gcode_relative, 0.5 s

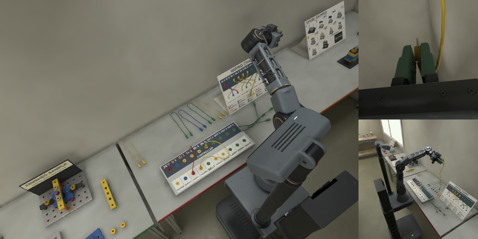R 433 -252 672, 21 -91 -35, 98 21 3, 12. Base. Camera -132 478 1287, 55 -20 -81, -50 -85 -13

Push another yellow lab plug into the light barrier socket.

G91 G1 X0.0 Y0.0 Z0.0 A0.0 B0.0 C0.0 S0.0
